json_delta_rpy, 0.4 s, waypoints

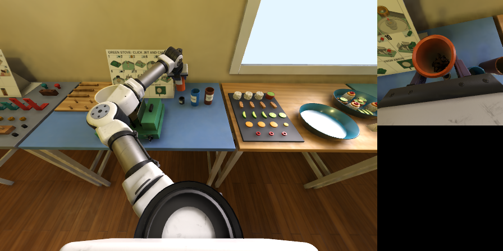R 960 57 166, 63 -5 -77, 1 -100 7, 58. Base. Head 0 50. Camera 247 0 564, 64 0 -77, 0 -100 0

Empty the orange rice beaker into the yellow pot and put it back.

{"arm": {"position": {"x": -75.7, "y": 57.1, "z": 53.9}, "rotation": {"roll": -4.1, "pitch": 3.4, "yaw": 11.7}, "grip": 0.47}, "base": {"forward": 0.1, "left": 0.2, "turn_left": 0.0}}
